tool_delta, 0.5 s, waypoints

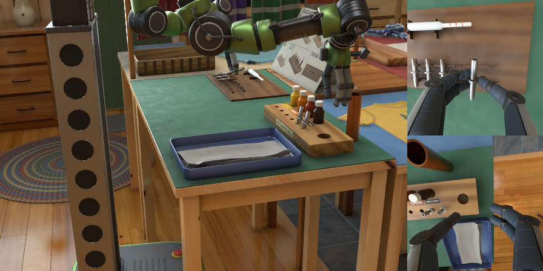R 336 421 1346, 0 100 0, 23 0 -97, 53, tips 0 -35 145, 12 34 147, -12 34 146. L 107 504 1991, 20 97 16, 16 13 -98, 11, tips 0 13 144, 12 -15 146, -12 -15 146. Base. Camera 1389, -1 36 93, 100 3 0

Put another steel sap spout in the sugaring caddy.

R500500500500500500501i500500500m500500500 L522610460482542511489t500487495i500512496m500512496 B500500500
